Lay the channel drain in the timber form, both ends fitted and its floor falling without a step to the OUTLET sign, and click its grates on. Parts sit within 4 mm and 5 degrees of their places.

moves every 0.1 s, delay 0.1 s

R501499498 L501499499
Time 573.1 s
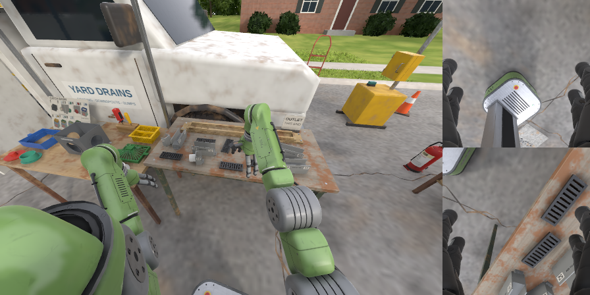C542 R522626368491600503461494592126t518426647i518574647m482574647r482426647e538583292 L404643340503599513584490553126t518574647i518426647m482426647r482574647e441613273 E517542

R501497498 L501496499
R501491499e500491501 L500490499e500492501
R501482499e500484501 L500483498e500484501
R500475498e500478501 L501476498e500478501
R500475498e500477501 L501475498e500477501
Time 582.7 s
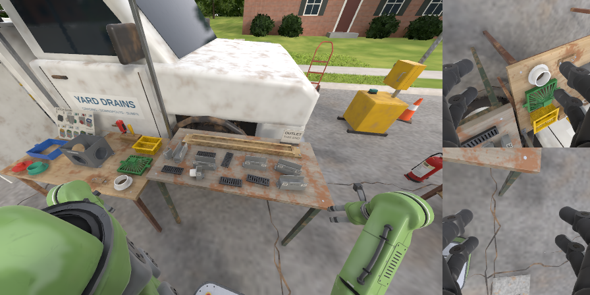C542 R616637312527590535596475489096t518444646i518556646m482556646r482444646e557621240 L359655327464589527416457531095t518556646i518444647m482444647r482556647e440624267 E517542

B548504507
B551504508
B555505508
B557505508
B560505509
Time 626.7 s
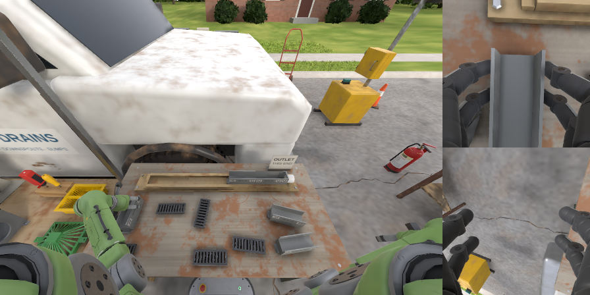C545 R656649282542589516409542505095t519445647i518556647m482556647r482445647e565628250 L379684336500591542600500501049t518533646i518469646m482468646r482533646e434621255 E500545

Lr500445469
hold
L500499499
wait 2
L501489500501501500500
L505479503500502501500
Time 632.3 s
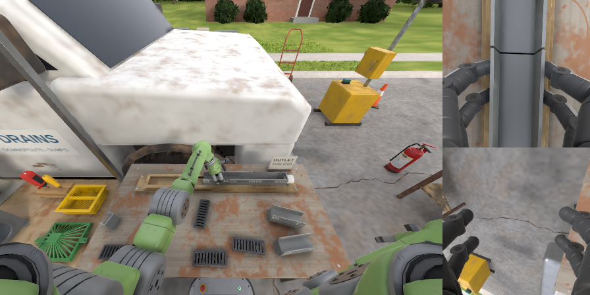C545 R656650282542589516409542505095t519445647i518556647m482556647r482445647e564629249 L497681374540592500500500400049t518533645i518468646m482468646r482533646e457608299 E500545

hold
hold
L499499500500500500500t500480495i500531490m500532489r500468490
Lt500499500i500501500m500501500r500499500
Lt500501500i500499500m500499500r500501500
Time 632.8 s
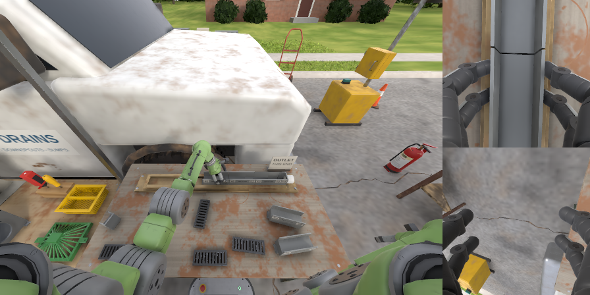C545 R656650282542589516409542505095t519445647i518556647m482556647r482445647e564629249 L498680374541591500500500400050t518534646i518468646m482468646r482534646e457608299 E500545

L499499498t500501500i500499500m500499500r500501500
Lt500501500i500499500m500499500r500501500
L500498498t500502500i500499500m500499500r500501500
L501491497t500509500i500490500m500491500r500509500
L504483495t500514501i500482500m500483500r500514500
L515476488500502500500t500517501i500480500m500480500r500518500
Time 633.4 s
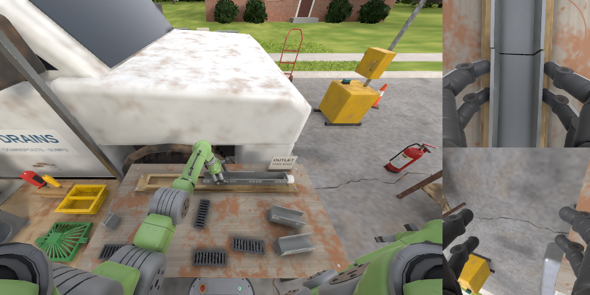C545 R656650282542589516409542505095t519445647i518556647m482556647r482445647e564629249 L498679373540592500500500400059t518538646i518464646m482463646r482537647e457607299 E500545

L527475479500503499500r500514500
L538480472500504499500t500507500m500493500
L545488468499505499500
L547494466499506499500
L547499466500506499500
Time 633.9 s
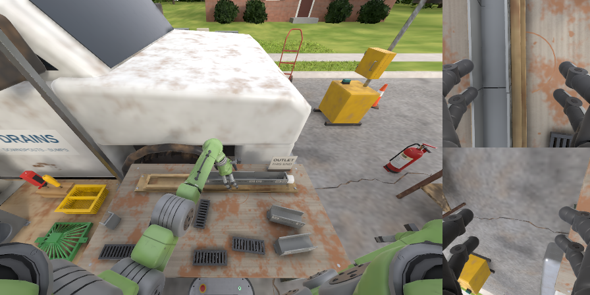C545 R656650282542589516409542505095t519445647i518556647m482556647r482445647e564629250 L514669362541591498495500400095t518556647i518444646m482444647r482556647e463606291 E500545

L547502466500505498500
L547504466499505498500
L547503466499505498500
L547503466500505498500
L547504465500505498500
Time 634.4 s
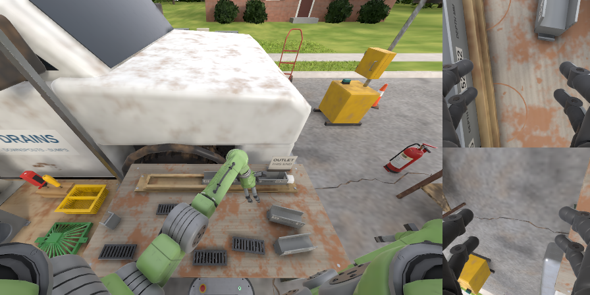C545 R656650282542589516409542505095t519445647i518556647m482556647r482445647e564629249 L543670342542590493484500401096t518556647i518444646m482444647r482556647e474607282 E500545

L546504466500505498500
L543503469500505498500
L538503473500504498500
L528501479500503498500
L518500485500502499500
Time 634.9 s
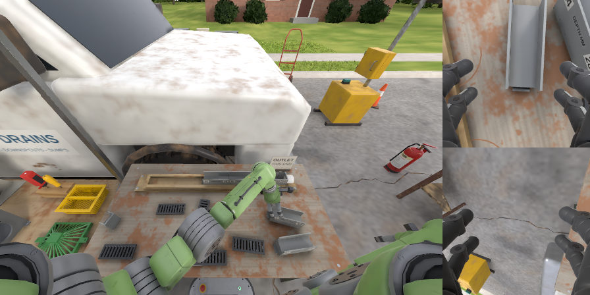C545 R656650282542589516409542505095t519445647i518556647m482556647r482445647e563629250 L567672326544589489475500403096t518556647i518444646m482444647r482556647e484607279 E500545

L508500492
hold
hold
hold
hold
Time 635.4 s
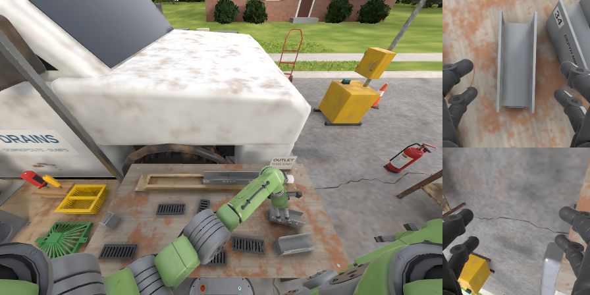C545 R655650282542589516409542505095t519445647i518556647m482556647r482445647e564629250 L570673323544589489474500403096t518556647i518444646m482444647r482556647e486607279 E500545

L503507498500501500500t500492500i500506500m500505500r500495500
L507516497t500487500i500512500m500511500r500489500
L509522496t500487500i500513500m500512500r500488500
L510523496500500499500t500493500i500512500m500512500r500488500
L509520496t500497500i500512500m500512500r500488500
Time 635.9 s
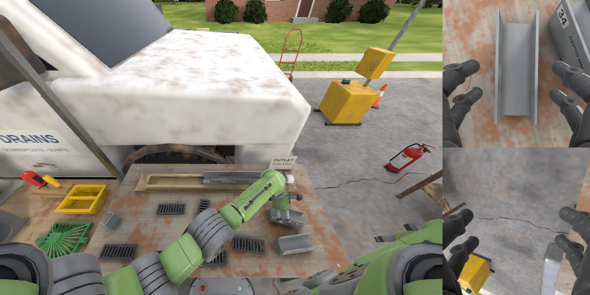C545 R656650282542589516409542505095t519445647i518556647m482556647r482445647e563629250 L574680322544589488473500404072t518544647i518455646m482454647r482546647e490608281 E500545

L507516497t500498500i500512500m500512500r500488500
L504509498t500496500i500511500m500512500r500488500
L501503498500500500500t500492500i500505500m500505500r500495500
Lt500488500i500499500m500501500r500500499
Lt500497499i500508498m500508498r500492498
